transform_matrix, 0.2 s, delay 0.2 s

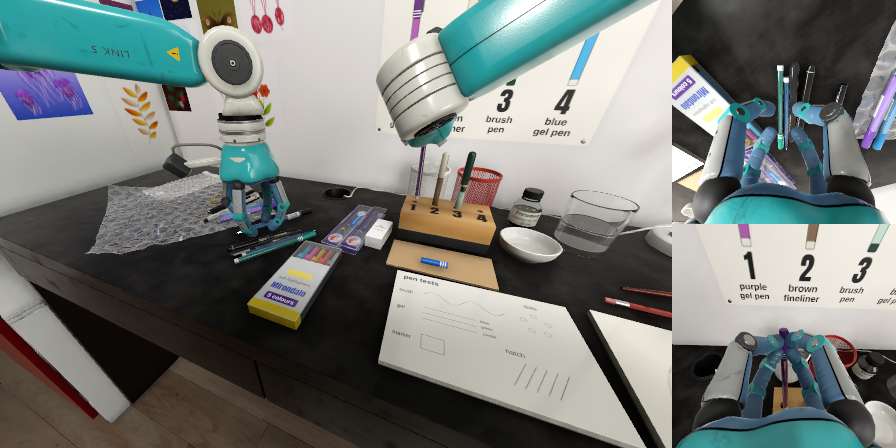R 640 -90 190, 93 -25 -27, -37 -66 -66, 7, tips 0 -9 121, 10 0 124, 0 11 123, -10 0 122. L 492 179 59, -1 0 -100, 5 100 0, 30, tips 0 22 123, 22 0 123, 0 -22 123, -21 0 123. Camera 167 11 253, 86 11 -50, 12 -99 0
right matrix: 0.010 -0.365 0.931 0.640 -0.707 -0.661 -0.252 -0.090 0.707 -0.656 -0.265 0.190; gripper: 0.007; thumb: 0.000 -0.009 0.121; index: 0.010 0.000 0.124; middle: 0.000 0.011 0.123; ring: -0.010 0.000 0.122
left matrix: -0.998 0.053 -0.013 0.492 0.053 0.999 0.001 0.179 0.013 0.000 -1.000 0.059; gripper: 0.030; thumb: 0.000 0.022 0.123; index: 0.022 0.000 0.123; middle: 0.000 -0.022 0.123; ring: -0.021 0.000 0.123

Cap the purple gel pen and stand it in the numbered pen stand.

right matrix: 0.036 -0.389 0.920 0.650 -0.710 -0.658 -0.251 -0.088 0.703 -0.644 -0.300 0.181; gripper: 0.000; thumb: 0.000 0.018 0.097; index: -0.031 0.000 0.079; middle: 0.000 -0.029 0.080; ring: 0.028 0.000 0.082
left thumb: 0.000 0.022 0.124
